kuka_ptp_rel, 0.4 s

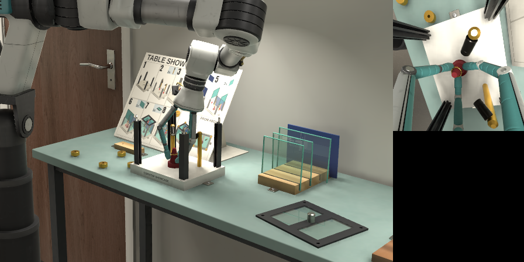R joints 99 94 -126 117 -89 65 -91, 283 -355 52, -8 22 -97, 35 -91 -24, 20, tips 0 -17 199, 15 7 198, -14 7 198. Torso joints 455. Base. Camera -1341 -937 637, 91 29 -28, 31 -95 1

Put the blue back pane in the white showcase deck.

GRIP(28.4)
SET_thumb({thumb_x 0.0, thumb_y -2.5, thumb_z 0.6})
SET_index({index_x 3.8, index_y 2.2, index_z 0.5})
SET_middle({middle_x -4.0, middle_y 2.6, middle_z 0.5})
